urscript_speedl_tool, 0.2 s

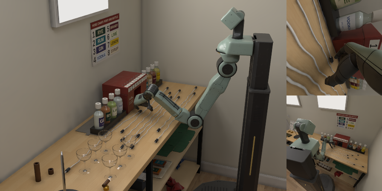R 12 1086 2518, 31 77 57, -92 7 40, 57, tips 20 3 149, 20 108 150, 8 52 89, -14 48 79. Base. Camera 1125, 0 37 93, 100 0 0

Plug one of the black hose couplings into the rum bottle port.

speedl(in_tool([0.024, -0.023, 0.024, 0.00, 0.00, 0.00]), a=5)
rq_move(121)
set_thumb([0.000, 0.000, 0.000])
set_index([0.000, 0.000, 0.000])
set_middle([0.000, 0.000, 0.000])
set_ring([0.000, 0.000, 0.006])
set_base([0.000, 0.000, 0.00])
